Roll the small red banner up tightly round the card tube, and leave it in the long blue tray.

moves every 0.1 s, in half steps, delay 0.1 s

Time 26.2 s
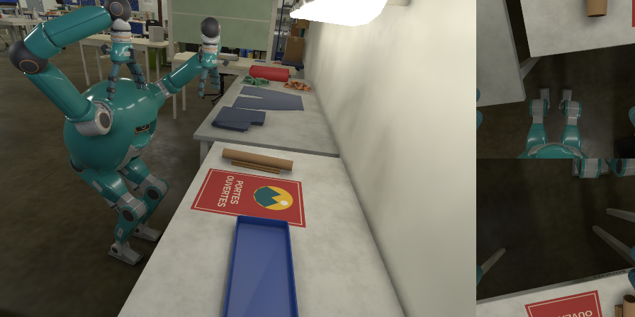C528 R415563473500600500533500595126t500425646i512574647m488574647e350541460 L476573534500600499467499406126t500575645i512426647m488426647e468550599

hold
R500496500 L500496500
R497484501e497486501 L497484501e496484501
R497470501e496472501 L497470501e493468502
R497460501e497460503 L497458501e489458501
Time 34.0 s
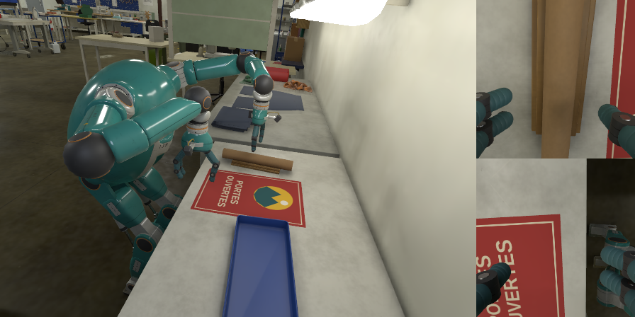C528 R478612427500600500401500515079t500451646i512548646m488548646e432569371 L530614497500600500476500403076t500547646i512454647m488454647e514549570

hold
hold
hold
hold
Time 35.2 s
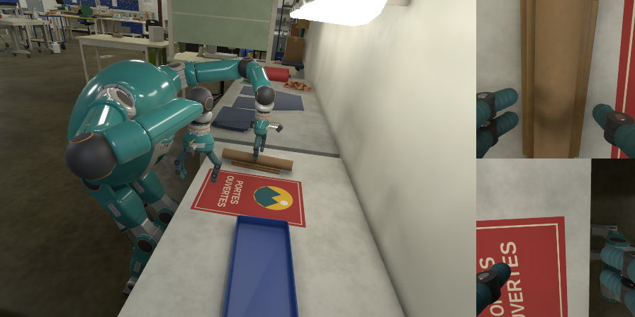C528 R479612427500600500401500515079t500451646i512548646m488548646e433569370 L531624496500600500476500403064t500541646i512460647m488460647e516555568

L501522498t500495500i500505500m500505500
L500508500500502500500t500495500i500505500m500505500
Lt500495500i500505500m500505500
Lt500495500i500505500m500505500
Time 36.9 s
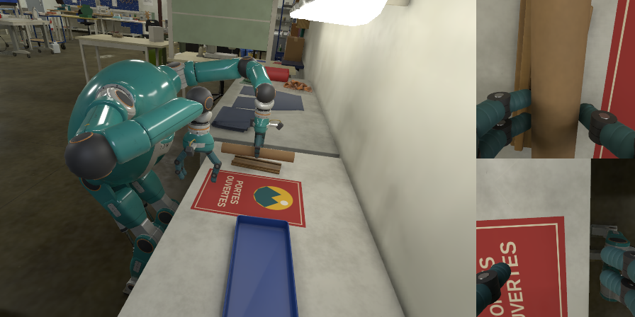C528 R479612427500600500401500515079t500451646i512548646m488548646e433569370 L531619492500600500488500401037t500527645i512473646m488473646e516553565

L490500463502464501500
L490502463500462500500e497494461
L490502463501464498500e495490460
L490502463500464500500
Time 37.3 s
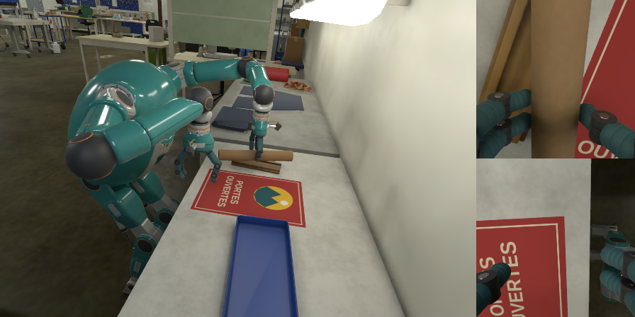C528 R479612427500600500401500515079t500451646i512548646m488548646e433569370 L528619484500600500516500401037t500527645i512473646m488473646e515552557

L490504463500464500500
L490500461500464500500
L488502462500464500500
L490502463500464500500
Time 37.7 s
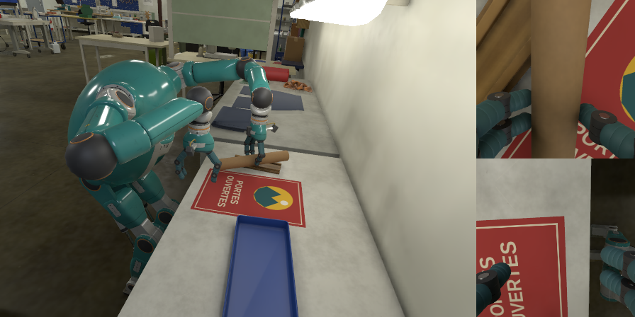C528 R479612427500600500401500515079t500451646i512548646m488548646e433569370 L526620475500600500542500409037t500527645i512473646m488473646e514552548

L490502463498464499500
L490502463498464499500
L490502463500464500500
L490502463500464500500
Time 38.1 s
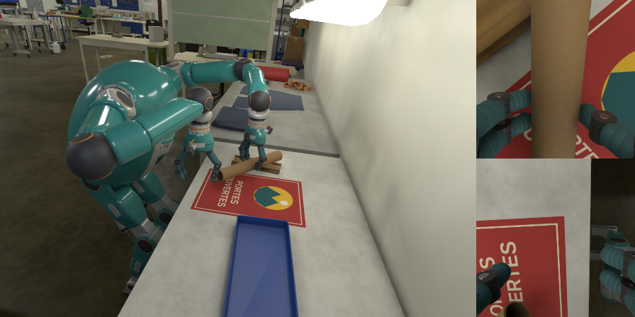C528 R479612427500600500401500515079t500451646i512548646m488548646e433569370 L524620466500600500568500427037t500527645i512473646m488473646e511552538

L490502463501464498500
L490502463501464498500
L490502463500464500500
L490502463500464500500
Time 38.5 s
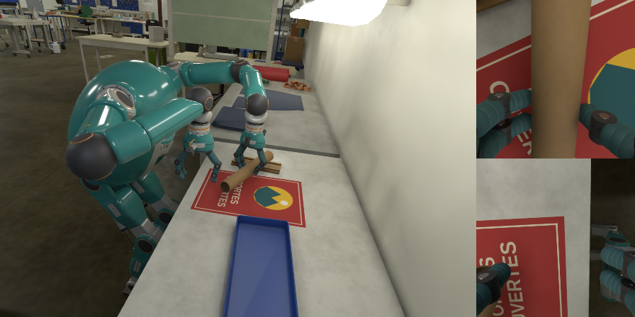C528 R479612427500600500401500515079t500451646i512548646m488548646e433569370 L521621458500600500584500446037t500527645i512473646m488473646e509552532

L490502461500464500500
L490504463500464500500
L489508464500464500500
L491514465498468499500
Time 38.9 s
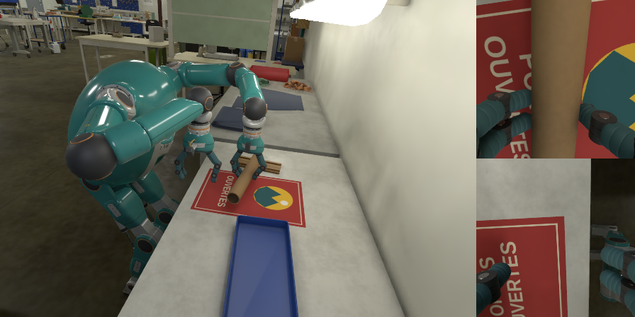C528 R479612427500600500401500515079t500451646i512548646m488548646e433569370 L519622450500600500596500471037t500527645i512473646m488473646e505554523

L493530477498478499500
L498542489500488500500
L501538496
L500526500
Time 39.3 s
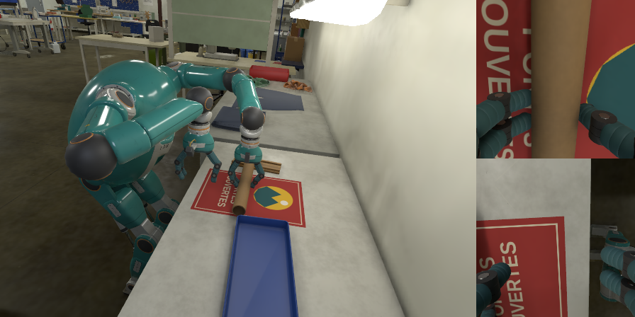C528 R479612427500600500401500515079t500451646i512548646m488548646e433569370 L518629445500600500599500485037t500527645i512473646m488473646e502558517

L500514500
hold
hold
R503506499 L500500500t500492498i500506499m500506499
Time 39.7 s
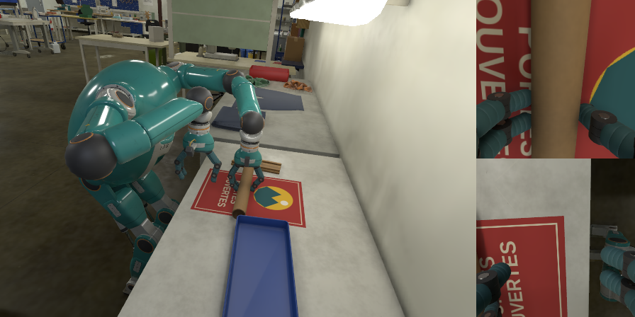C528 R479612427500600500401500515079t500451646i512548646m488548646e433569370 L518631445500600500599500485037t500527645i512473646m488473646e502560517

R505510498 L500498500t500497500i500502500m500502500
R507512498 Lt500501500i500499500m500499500
R507514498 L500494500t500502500i500498500m500498500
R507518498 L500478500t500503500i500497500m500497500
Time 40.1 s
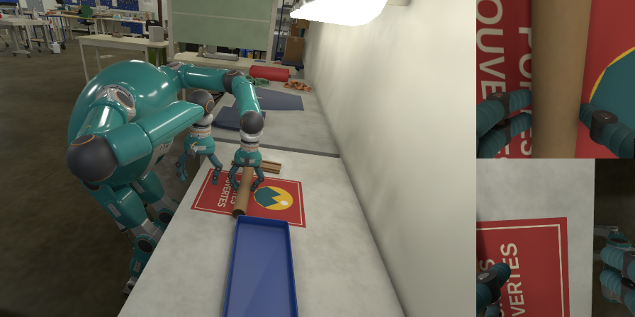C528 R480614426500600500401500515079t500451646i512548646m488548646e433570370 L518631445500600500599500485040t500528646i512472646m488472646e502560517

R510520497 L497460503t500504500i500496500m500496500
R512522496 L482456521t500512500i500488500m500488500
R512524496 L465462539t500518500i500482500m500482500
R511524498 L453476556t500515500i500486500m500486500
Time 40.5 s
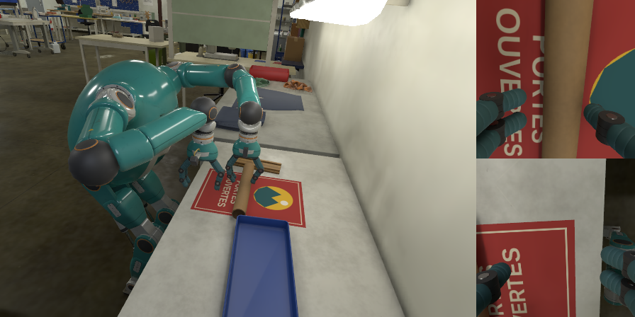C528 R482619425500600500401500515079t500451646i512548646m488548646e433573371 L516623448500600500599500485056t500537646i512464647m488464647e503555520

R511522498 L443494567i500492500m500492500
R510520497 L439500572m500497500e521464562
R508518496 L437502571e513466555
R508516496 L440506570
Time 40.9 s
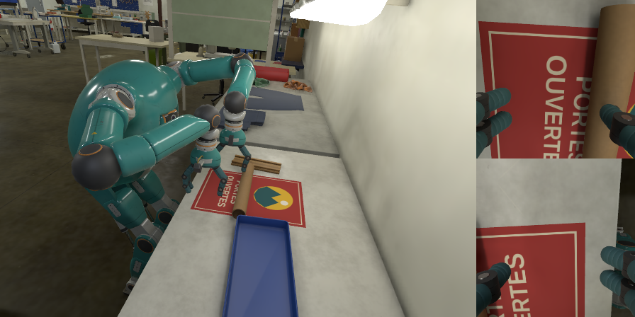C528 R484623425500600500401500515079t500451646i512548646m488548646e434576371 L503621463501600499599499485078t500548646i512453647m488453647e508546533

R507514498 L446512564
R504510499 L465520539
R503508499 L484530516
R503504499 L496522505
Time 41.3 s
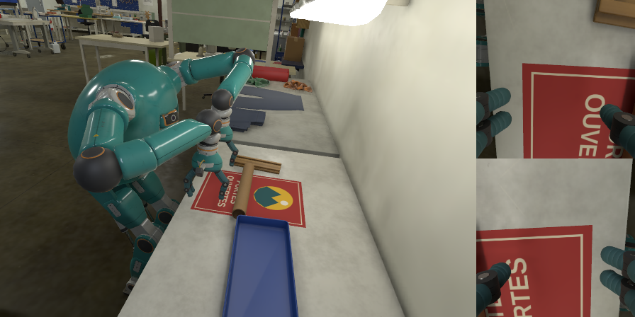C528 R486626424500600500401500515079t500451646i512548646m488548646e435578371 L493624473501600499599499485079t500548646i512453647m488453647e510543542

hold
hold
R500500500
R500504500t500504500i500496500m500496500 L501502498t500495500i500504500m500504500
R498518499i500495500m500495500 L503516499t500494500i500505500m500505500
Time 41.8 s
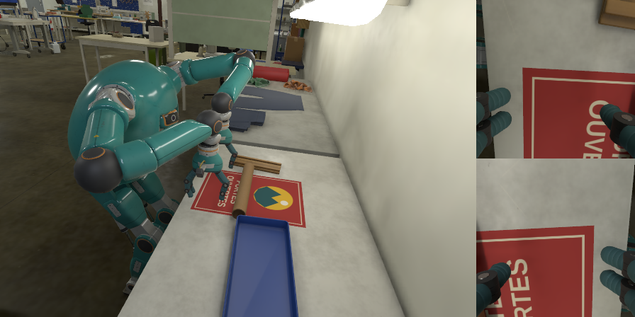C528 R486626424500600500401500515079t500451646i512547646m488548646e435578371 L493626474500600500599500485079t500548646i512453647m488453647e510544542

R497532501t500504500i500495500m500495500 L504532499m500505500
R497534503t500503500i500495500m500495500 L504534499t500496500i500505500m500505500
R497526501i500495500m500495500 L503526499t500496500i500505500m500505500
R497516501t500504500i500495500m500495500 L500514500t500496500i500505500m500505500
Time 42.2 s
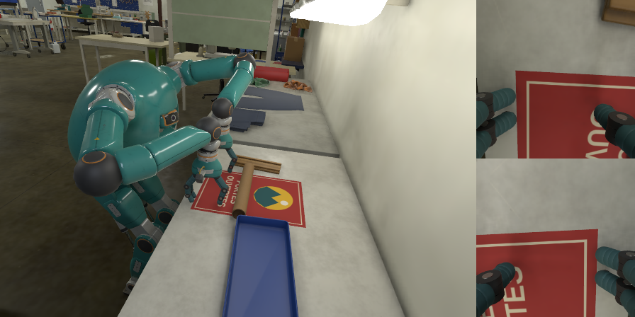C528 R485632425500600500401500515070t500455646i512542646m488542646e434580371 L494632474500600500599500485068t500543646i512458647m488458647e511547541

R500508500t500504500i500495500m500495500 L500506500t500495500i500505500m500505500
Rt500504500i500495500m500495500 L502504501t500495500i500505500m500505500
R502504501t500505500i500495500m500495500 L503504499t500495500i500505500m500505500
R504506499t500505500i500495500m500495500 L504504499t500495500i500505500m500505500
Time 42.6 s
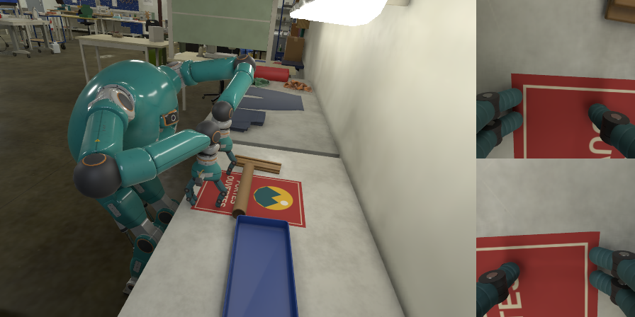C528 R485634425500600500401500515059t500460646i512536646m488536646e434581371 L494634474500600500599500485055t500536646i512464647m488464647e511549541

R505506498t500505499i500495500m500495500 L507506498t500495500i500505500m500505500
R507508498t500505499i500495500m500495500 L509506499t500495500i500505500m500505500
R507510498t500505500i500495500m500495500 L507508498t500495500i500505500m500505500
R507508498t500505500 L509508499t500495500i500505500m500505500
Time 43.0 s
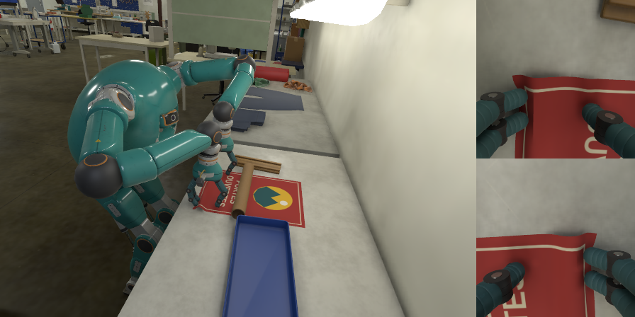C528 R486634425500600500401500515050t500465645i512532646m488532646e435582372 L495634473500600500599500485045t500531646i512469647m488469647e511549541

R507508498i500496500m500496500 L509508499t500495500i500505500m500505500
R509508499t500505500i500496500m500496500 L509508499t500495500i500505500m500505500
R509508499i500496500 L508508501t500495500i500505500m500505500
R509508499t500504501i500496501m500496501 L508508501t500495500i500505500m500505500
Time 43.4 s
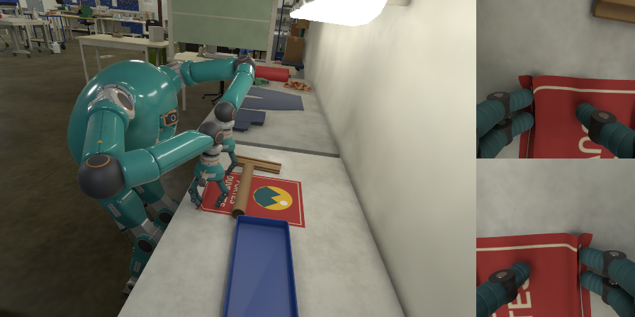C528 R488634424500600500401500515042t500470645i512528646m488529646e436582372 L497634473500600500599500485035t500526645i512473646m488474646e512549541

R507508498t500504501i500496501 L509508499t500495500i500504500m500505500
R507508498t500504500i500496500m500496500 L507508498t500495500i500504500m500504500
R509510499t500505500i500495500m500495500 L506508500t500496500i500504500m500504500
R509510499t500505500i500495500 L506508500t500496500i500504500m500504500
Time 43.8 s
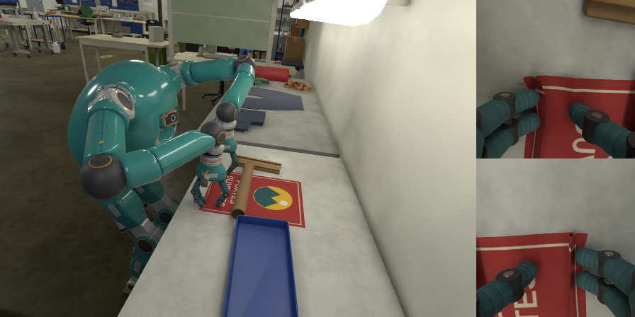C528 R489634424500600500401500515031t500476645i512524646m488525646e437583372 L498634473500600500599500485023t500519645i512479646m488480646e512550541

R507510498t500504500m500496500 L508508501t500496501i500504501m500504501
R507510498t500504500i500496500m500496500 L509508499t500497501i500503501m500504501
R507508498t500504501i500496501 L509508499t500496501i500504501m500504501
R507508498i500496501m500497501 L508508501t500496500i500504500m500505500
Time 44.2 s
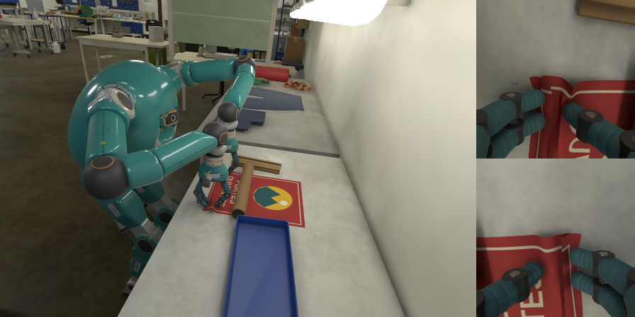C528 R491634424500600500401500515020t500482645i512519646m488520646e438584373 L500634473500600500599500485013t500514645i512483646m488485647e512550541

R507508498t500504501i500496501m500497501 L508508501t500495500i500505500m500505500
R507510498t500504500i500495500m500496500 L506508500t500495500i500505500m500505500
Rt500504500i500495500m500496500 L504508499m500505500
Rt500504500i500495500m500496500 Lt500496500i500504500m500504500
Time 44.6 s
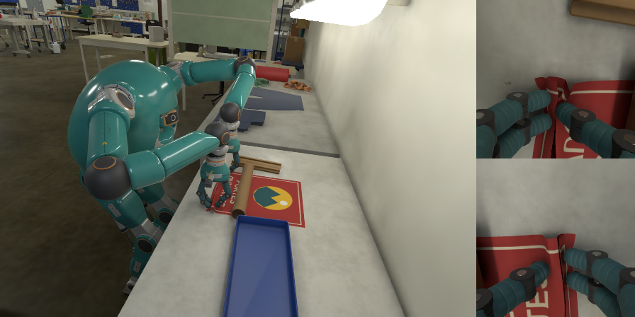C528 R492634424501600500401501515010t500487645i512514646m488516646e438584373 L501634472500600499599500485001t500508645i512489646m488491646e512550542

R500508500t500504500i500496500m500496500 L500506500t500496500i500504500m500504500
R500498500t500503501i500496501m500497501 L500496500i500504500m500504500
R501486498t500503501i500496501m500497501 L502486501t500498500i500504500m500505500
R503474499t500504500i500495500m500496500 L503474499t500501500i500505500m500506500
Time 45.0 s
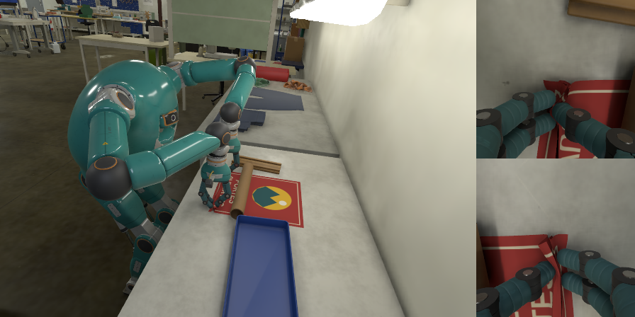C528 R492634424500600500401500515002t500491645i512509647m488512646e439584373 L501634472500600500599500485000t500506646i512492646m488493647e512550542

R504468499t500505500i500494500m500495500 L502468501i500505500m500506499
R503478499t500505500i500494500m500495500 L502478501t500499499i500506500
Rt500505500i500494499m500495500 Lt500495498i500502499m500504498
R500500500t500502499m500494500 Lt500490496i500505497m500507497
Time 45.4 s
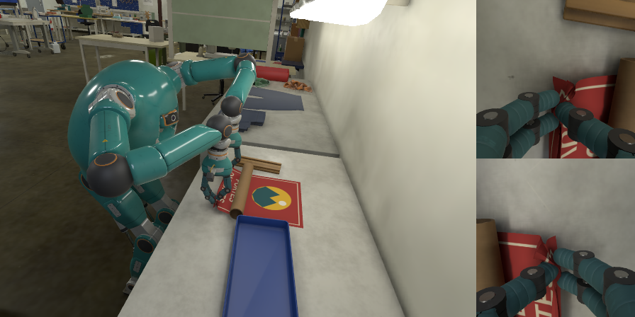C528 R493628423500600500401500515000t500494647i512506649m488508647e439581373 L502628472500600500599500485000t500509647i512496648m488496648e512547543

Ri500495498m500493499 Lt500486494i500508495m500510495
Rt500508497i500492497m500496498 Lt500486494m500511495
Rt500513495i500490495m500494496
Rt500516493i500487494m500491495
hold
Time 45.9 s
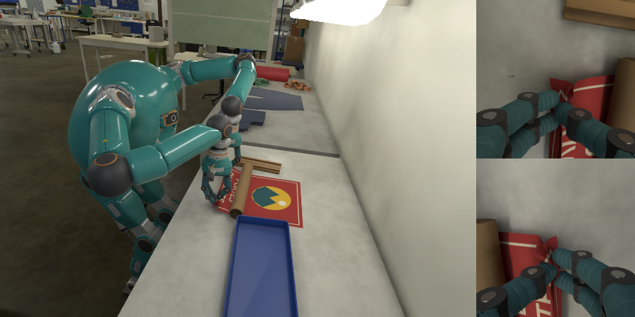C528 R493628424500600500401500515000t500494647i512505649m488506648e439581373 L502628472500600500599500485000t500507646i512495647m488496648e512547543

hold
hold
R511484498499502496500 L513484498499502496500
R525470496499504489500 L527468496499502489500
R536466493498502487500 L537464496498502487500
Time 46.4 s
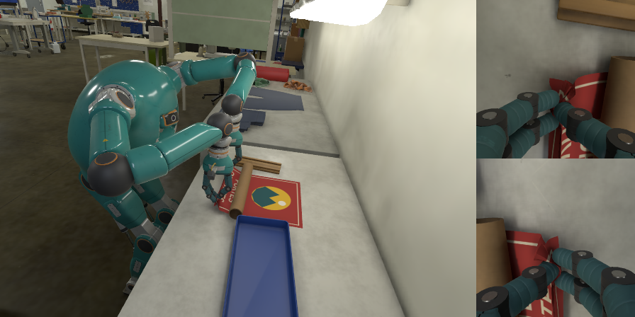C528 R495626423503600500401503516000t500494647i512505648m488506647e440581373 L504626472503600499599497484000t500507646i512495647m488496648e511547543

R545470492498502487500 L544470494498502487500
R551478492498502487500 L552480490498502487500
R554490491498500487500 L556490490498500487500e495488496
R552502490496500486500 L552502490496500486500e498496495
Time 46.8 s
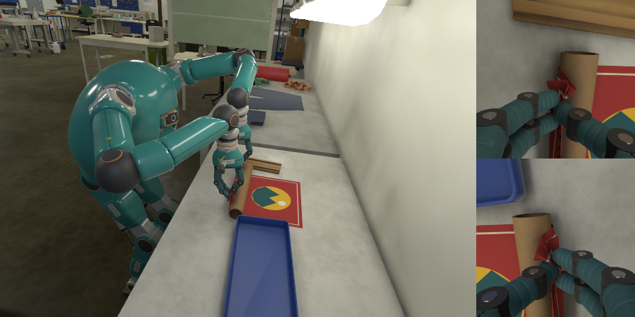C528 R505620422513599498402513517000t500494647i512505649m488506647e443580374 L514620471512599498598487483000t500507646i512495647m488496648e510543543

R545510492496500486500 L546510490497500484500
R532518494496500486500 L534520495499500485500
R520516496497500484500 L522516497496500486500
R509512499 L509512499
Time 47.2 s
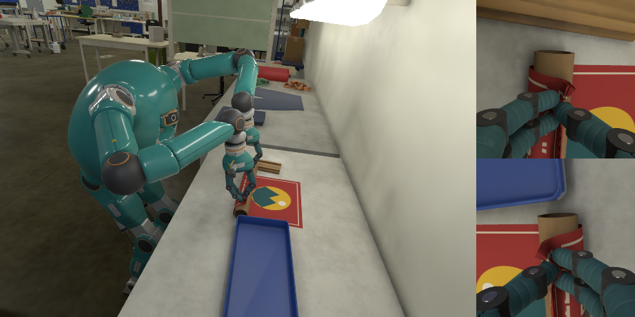C528 R514623420523597496404523516000t500494647i512505648m488506647e445582376 L524622469524597496596476484000t500507646i512495647m488496648e510543542

hold
hold
L500504500
hold
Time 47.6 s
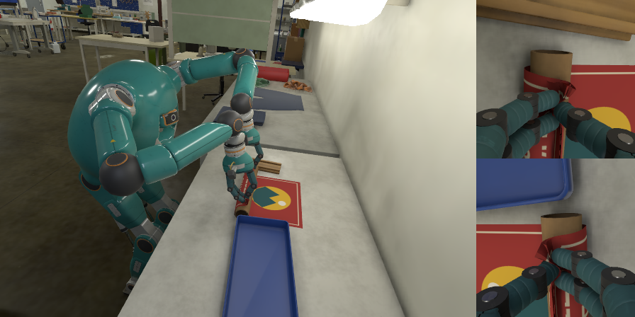C528 R515623420526597495405526516000t500494647i512505648m488506647e445582375 L524623469526597495595474484000t500507646i512495647m488496647e510543542

R500506500 L500504500
R504502499 L504500499
R511500499 L511498499
R513500498 L513498498
R513502498 L514500496
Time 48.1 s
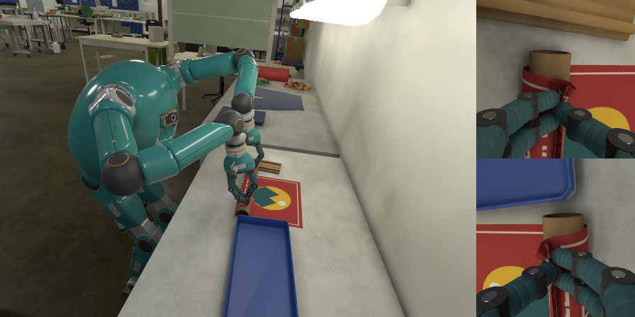C528 R517623420525597495405526516000t500494647i512505648m488506647e446583376 L526623469525597496595474484000t500507646i512495647m488496648e510543542

R511502498 L511502498
R510504497 L509502499
hold
Li500509496
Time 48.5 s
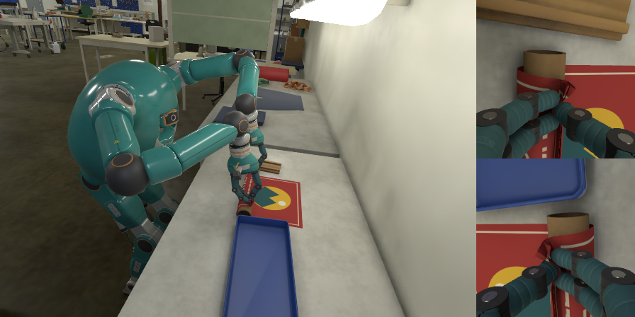C528 R519623419526597496405526516000t500494647i512505648m488506647e447583377 L528623468525597496595474484000t500507646i512495647m488496648e510544542

hold
hold
R500500500t500514493i500488494 L500498500t500488494m500510495
R500498500t500507495i500495496m500496497 L501496498t500494496i500503498m500504497
R498496499501500498500t500496498i500504498m500504499 L500494500499500497500t500503498i500495499m500494498
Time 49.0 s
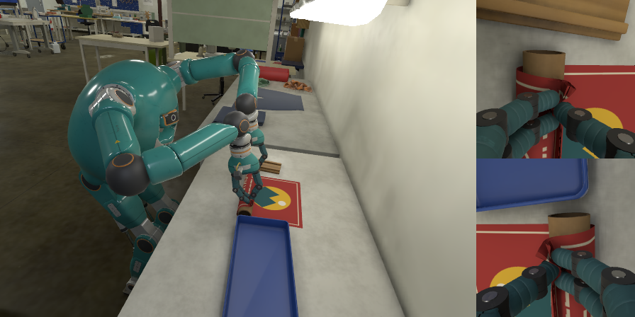C528 R519623419525597496405526516000t500495647i512505648m488506647e447583377 L528622468525597496595474484000t500507646i512495647m488496648e510544542

R498494499500500494500t500490499i500509499m500509500 L500494500500500494500t500509499i500490499m500489499
R497490501498500487500t500489500i500510500m500509500 L497492501498500487500t500510500i500490500m500489500
R496488501496500480500 L496490501496500480500t500507501
R496488501495500471500t500497500i500503500 L497488501495500473500t500502501i500497501
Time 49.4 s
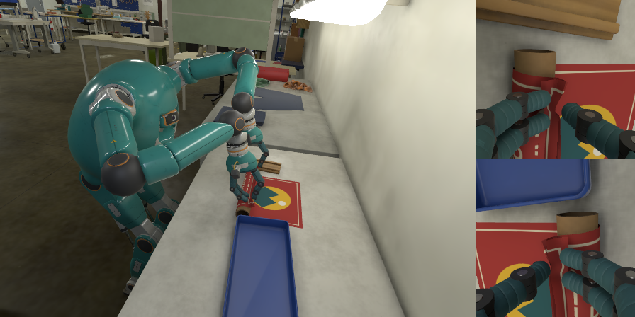C528 R519621419532594495407533516011t500485646i512513647m488514647e445582376 L528621468532594494593467484012t500515645i512486646m488486646e510542542

R499488497495500466500m500501500 L499488502495500466500m500499500
R506490496493500464500 L506492502493500464500
R510496495493500464500 L512496502493500464500
R515500493493500464500 L516500501493500464500e486486478
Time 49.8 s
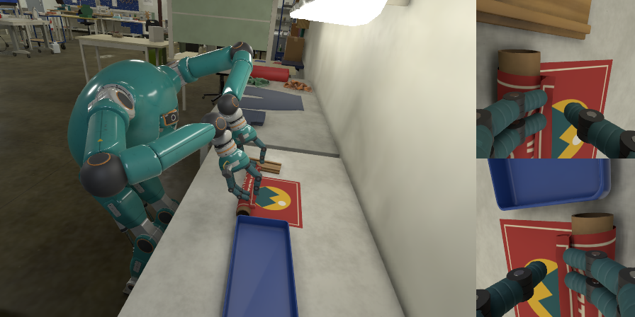C528 R520618418558581490420559514014t500484645i512515647m488515647e435581371 L530618468558581490580441487014t500516646i512484647m488485646e507536539

R518504491493500464500 L518504502493500464500
R515508493493500464500 L516508501495500465500
R510512495495500465500 L512512502495500466500
R505514498496500473500e475522498 L506514502495500473500
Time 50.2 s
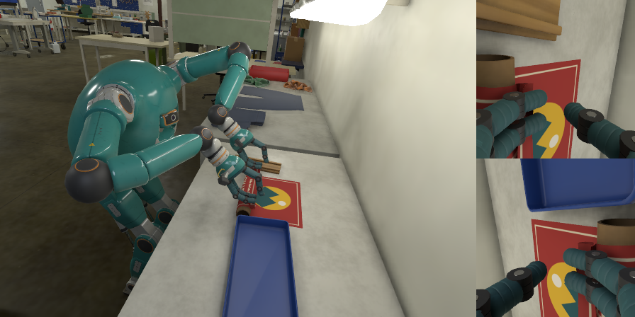C528 R524619417575564487437577511014t500484645i512515647m488515647e429584370 L533619469575564487563424489014t500516646i512484647m488485646e505536535

R502514501496500480500e485520501 L502514501496500480500
L500510500
hold
Ri500503501
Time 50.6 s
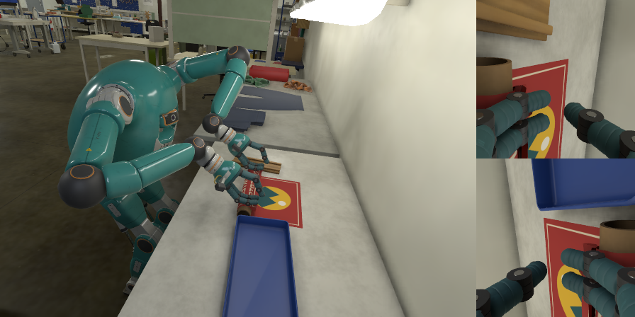C528 R524620417583554486447584509012t500484645i512513646m488513646e425588370 L534620469583554486553416491011t500516646i512488646m488488645e504539530

Rm500503501 Li500496501m500496502
Ri500504501m500504501 Li500495501m500495502
hold
Ri500505501m500505502 Li500494502m500494502
R505506498 L506506500i500493502
R516506497i500505501m500506502 L518504498m500493502
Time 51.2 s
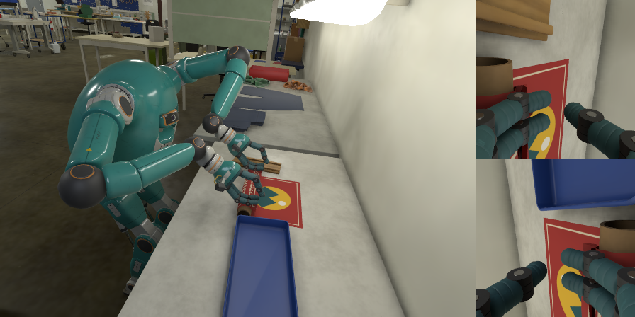C528 R524620417583554486447584509012t500484645i512513646m488513646e425588370 L534620469583554486554416491011t500516646i512488646m488488646e504540530

R532508494i500505501 L534506495i500493502
R552510490i500505501 L551510492i500494501m500494501e506512502
R565514489i500505501 L563514488e508516503
R567514489 L568514487e509518505
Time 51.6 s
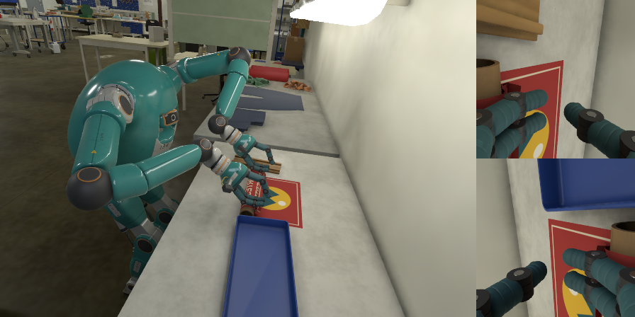C528 R531621416583554486446584509014t500484645i512515646m488515647e430591372 L541620468583554486554416491015t500516646i512484647m488484647e505540531

R558514490 L558514490m500497500
R545514492m500502500 L544514494m500499500
R527506495m500501500 L527506496i500498500
R509490499m500500499 L509490499m500500499
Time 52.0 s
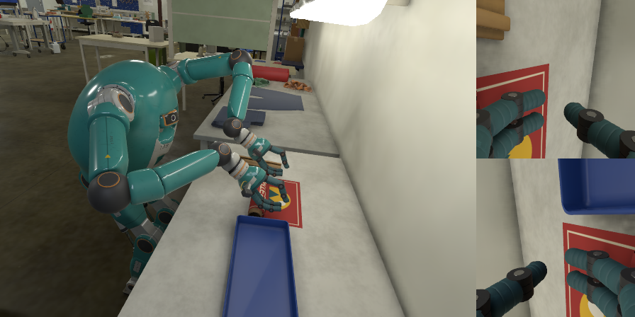C528 R543622414582555486446584509016t500484645i512517647m488518648e437595375 L553622466582555486554417491017t500516646i512482647m488482647e507544532

R482480502i500501500m500498499 L484480503
R447478507i500498500m500498499e466472482 L451478508i500502500m500502500
R431486510i500497500m500498500e457470479 L435486511i500503500m500503500
R446494509e465478484 L448496510
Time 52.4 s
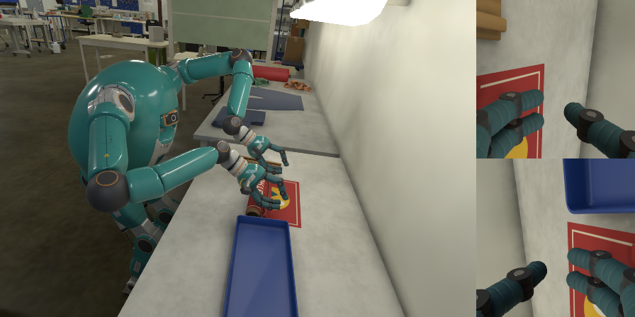C528 R539619414583555486446584509017t500484645i512518647m488517647e435592373 L549619466582555486554416491017t500516646i512482647m488482647e506541533

R468506506i500498499m500499500e479494493 L468508506
R489512502 L489512502
R497514501 L498514499
R502508501 L500510500
